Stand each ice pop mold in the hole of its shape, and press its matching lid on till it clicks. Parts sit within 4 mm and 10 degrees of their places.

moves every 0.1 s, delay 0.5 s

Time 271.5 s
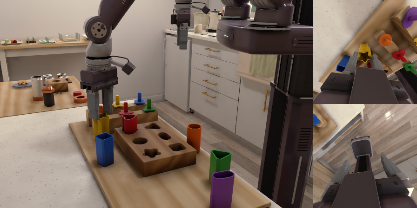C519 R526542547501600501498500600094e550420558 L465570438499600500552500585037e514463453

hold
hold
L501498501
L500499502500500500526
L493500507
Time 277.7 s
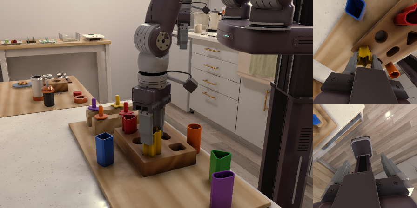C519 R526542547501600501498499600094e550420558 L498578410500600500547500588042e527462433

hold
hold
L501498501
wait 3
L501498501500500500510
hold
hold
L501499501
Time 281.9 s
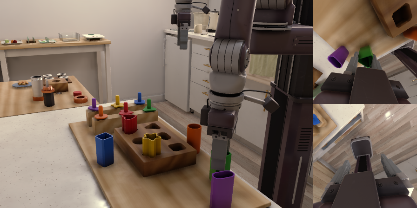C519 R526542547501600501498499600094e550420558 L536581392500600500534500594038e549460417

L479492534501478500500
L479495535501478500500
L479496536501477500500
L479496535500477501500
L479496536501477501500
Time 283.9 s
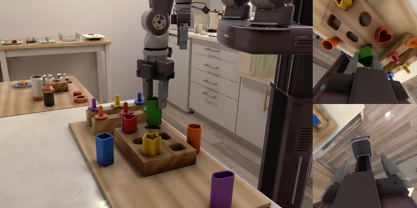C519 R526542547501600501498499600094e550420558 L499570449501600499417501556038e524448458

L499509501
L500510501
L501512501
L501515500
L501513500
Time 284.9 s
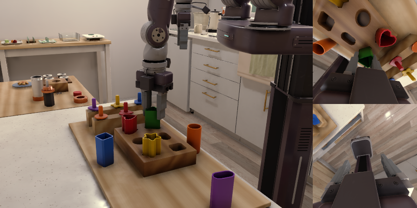C519 R526542547501600501498499600094e550420558 L499579449500600500417500556038e520456457

L501499501500500500510
hold
hold
L501499500
L501493500
L501483500
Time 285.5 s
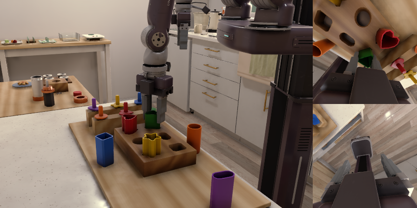C519 R526542547501600501498499600094e550420558 L499580449500600500417500556038e520457457

L506471497500501500500
L514462491500503500500
L526467483500507500500
L538483474500511500500
L545500469500513499510
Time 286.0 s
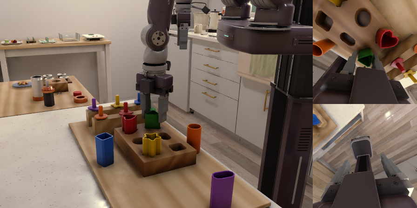C519 R526542547501600501498499600094e550420558 L499576449500600500417500556048e521454457

L546510468500513499500
L540515473500510499500
L530517481499507499500
L518513490
L508507497
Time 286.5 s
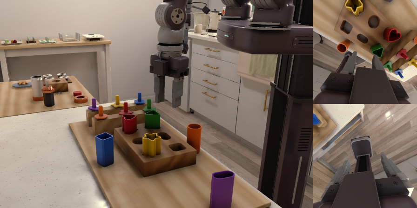C519 R526542547501600500498500600094e550420558 L513566439499600500426499567052e533443450

L503501500500500500500
hold
hold
hold
L501509501
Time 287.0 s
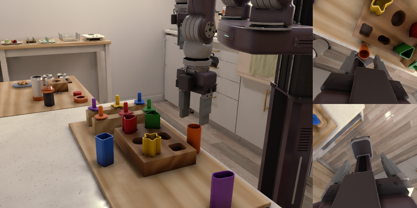C519 R526542547501600501498499600094e550420558 L526573430500600500434500575058e537447440

L502518502
L502522502
L501520501
L501512500
L501504501
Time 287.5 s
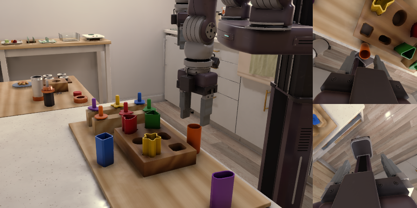C519 R526542547501600501498499600094e550420558 L526574430500600500434500575058e537449440

hold
L501498501500501500474
hold
hold
hold
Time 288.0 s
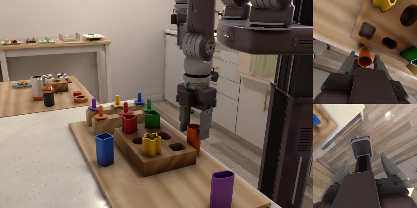C519 R526542547501600501498499600094e550420558 L526583431500600500434500575058e534456437

L501498501
L501488501499500500493
L500476501499500500504
L498461501500499500500
L492452500
L478456498
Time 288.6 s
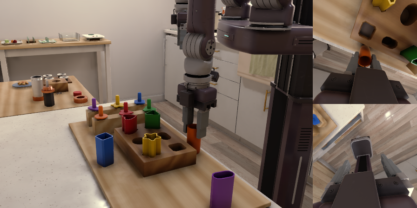C519 R526542547501600501498499600094e550420558 L526582431500600500435500576037e534456438

L463468496
L451487494
L446504494
L446515494
L450518494
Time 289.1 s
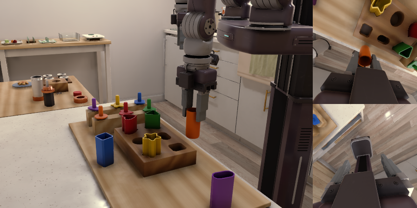C519 R526542547501600501498499600094e550420558 L524566430500600500434500575037e539440444

L464519496
L479518498
L492512500
hold
hold
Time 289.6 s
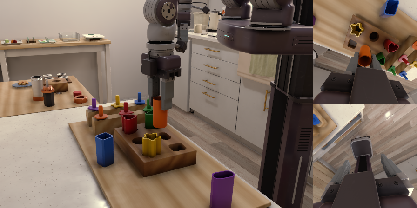C519 R526542547501600501498499600094e550420558 L498564427501600500434501575037e527449445

hold
L502503501
L502506501
L502508501
L501509501
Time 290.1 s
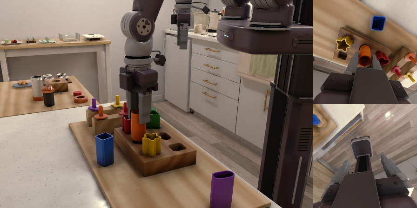C519 R526542547501600501498499600094e550420558 L490570426500600500434500575037e523455445

L501513501
L501515501
L501513501
L501509501
hold
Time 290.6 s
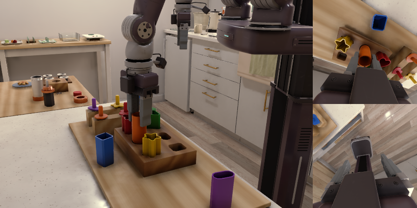C519 R526542547501600501498499600094e550420558 L490573426500600500434500575037e522458444

L501500501
L501499501
hold
L501499501500500500510
hold
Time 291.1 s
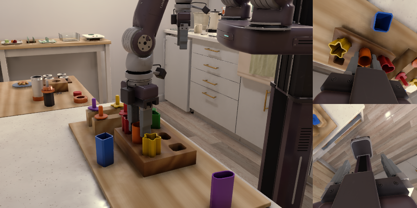C519 R526542547501600501498499600094e550420558 L490580426500600500434500575037e521463443

hold
hold
L501497501
L501487501
L499477499
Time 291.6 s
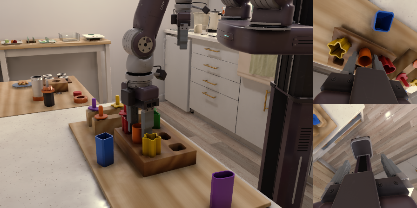C519 R526542547501600501498499600094e550420558 L490580426500600500434500575047e521463443

L487471493
L473472486500498500500
L461484479500496500500
L458499476500496500507
L466509481500497500500
L478513488500498501500
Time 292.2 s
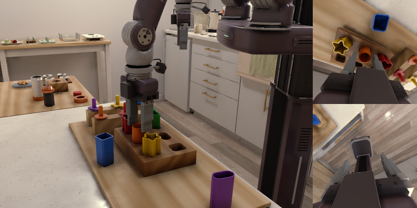C519 R526542547501600501498499600094e550420558 L488573425500600500434500575047e522458444

L490509495
hold
hold
hold
hold
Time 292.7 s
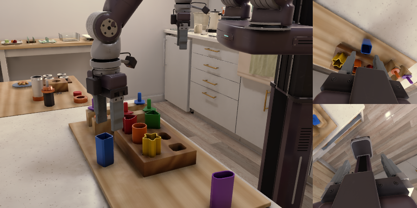C519 R525542547501600501498499600094e550420558 L470572415501600501430500571054e516470441

hold
hold
L501507500500499500500
L500516498
L500522499500499500500
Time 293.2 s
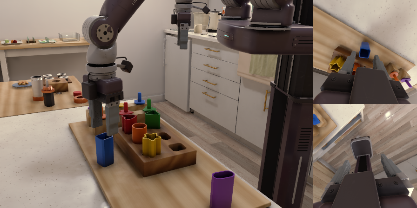C519 R526542547501600501498499600094e550420558 L469573414500600500430500571054e516471440

L500521500
L501512501
L502503501
hold
L501499501499500500474
